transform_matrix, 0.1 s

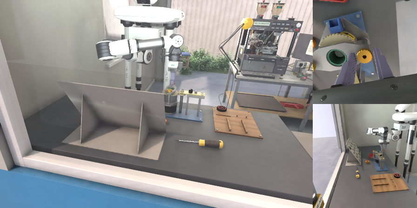R 462 242 170, 0 0 -100, -100 -1 0, 32. Base. Camera 1499 366 517, -89 -18 -43, -22 97 4
matrix: 0.006 -1.000 0.000 0.462 -1.000 -0.006 0.001 0.242 -0.001 0.000 -1.000 0.170; gripper: 0.032
base: 0.000 0.000 0.000

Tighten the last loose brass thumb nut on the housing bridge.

matrix: 0.513 -0.859 -0.001 0.461 -0.859 -0.513 0.000 0.242 -0.001 0.001 -1.000 0.170
